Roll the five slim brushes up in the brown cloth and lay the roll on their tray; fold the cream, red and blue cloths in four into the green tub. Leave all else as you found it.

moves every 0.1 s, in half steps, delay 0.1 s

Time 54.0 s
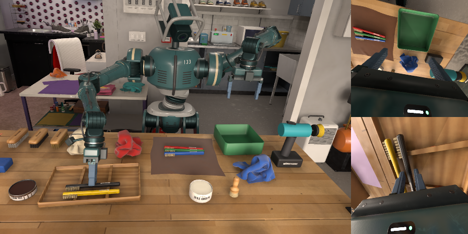C526 R435647412501591459484540590024e408587505 L574589492500600499600500504110e614532556

R500510496
R500508496
hold
R500500500
hold
hold
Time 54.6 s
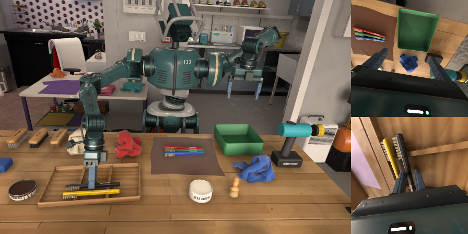C526 R435649411501591459485540590024e409588504 L574589492500600499600500504110e614532556

R500500500500500500483
hold
hold
hold
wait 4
R500488500
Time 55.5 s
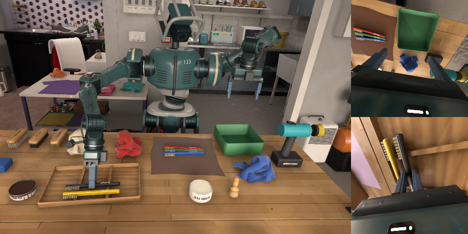C526 R435649411501591459485541590016e409588504 L574589492500600499600500504110e614532556

R501476502
R502466504e491476504
R502462505
R502462505
R503464507502500499500
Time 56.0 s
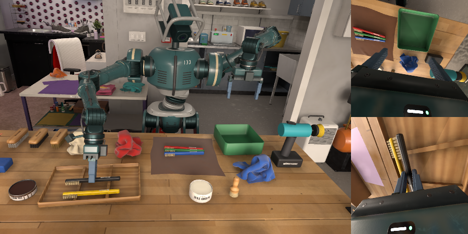C526 R436642412501591459484541590016e407584504 L574589492500600499600500504110e614533556

R509468511504500498500
R518472516509502500500
R528472523515502500500
R536474528522502499500
R546476535526502500500
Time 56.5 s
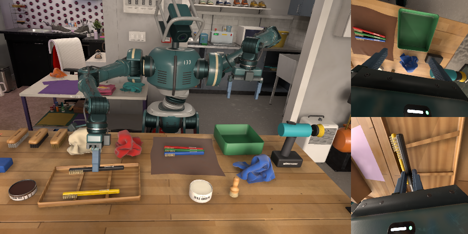C526 R439634416501594465485535593016e408580504 L574589492500600499600500504110e614532556

R552476538527504501500
R556480543526504500500
R557482545524504500500
R557488545520502500500e528488490
R557492545515502500500e516488497
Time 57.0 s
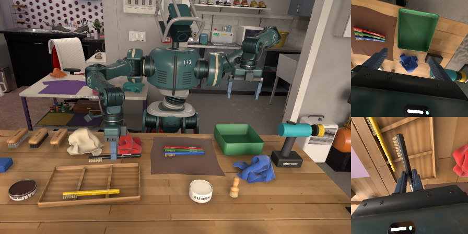C526 R453628427500599488489512599016e418576500 L574589492500600499600500504110e614532556

R555498550508504499500
R556502554506504499500
R561504559504504500500
R568506564504504498500
R570508570504504498500
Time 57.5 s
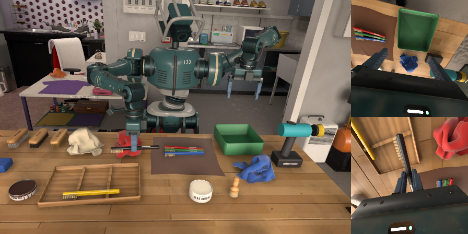C526 R469627441500600496492504600016e419575500 L574589492500600499600500504110e614532556

R569510572504504500500e508498499
R571514572503504501500e519498494
R571514572502504499500e523502492
R567514569502504499500e525502493
R566514565502504499500
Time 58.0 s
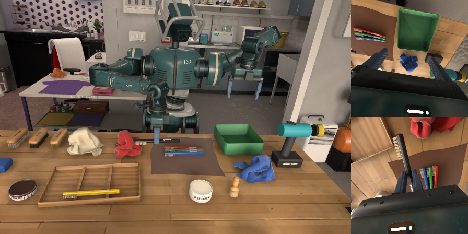C526 R488630461500600499496501600016e422575499 L574589492500600499600500504110e614532555

R561514559
R555514550502502499500
R546518541
R540518531502502499500
R533520520
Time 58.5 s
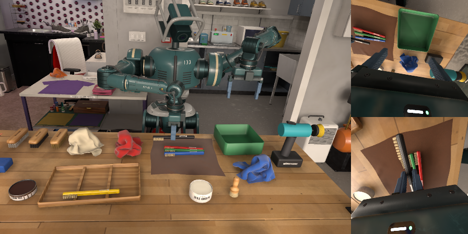C526 R503634475500600500498500600016e431577497 L574589492500600499600500504110e614532556

R530522513
R526526510
R522530510
R519530509
R518528507
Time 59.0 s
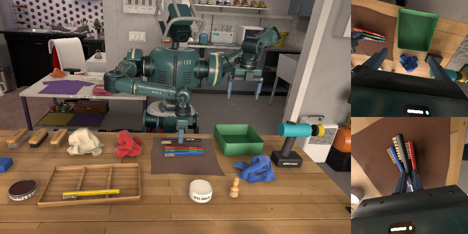C526 R512641481500600500499500600016e438581496 L574589492500600499600500504110e614532556

R515524504
R511518504
R506510504
R503504501
hold
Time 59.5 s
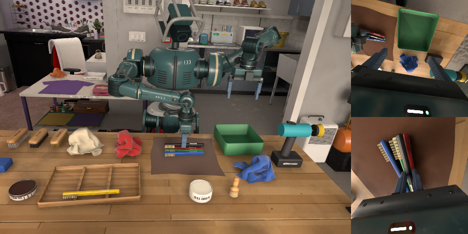C526 R515647482500600500499500600016e441584496 L574589492500600499600500504110e614532556

hold
hold
R500504500e500494500
R500508500498498501500
R500510500
R500512500
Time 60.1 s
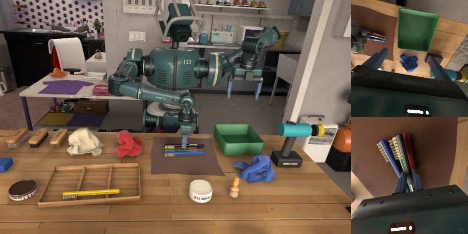C526 R516648482500600500498500600014e442584496 L574589492500600499600500504110e614532556

hold
R500498500
R500496500500500500495
hold
hold
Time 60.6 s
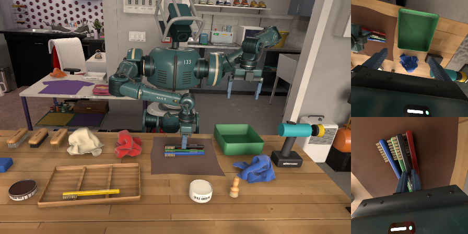C526 R516648482500600500498500600012e442584496 L574589492500600499600500504110e614532556

hold
hold
R500500500500502500510
R500500500500502500506
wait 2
R500500500500498500506
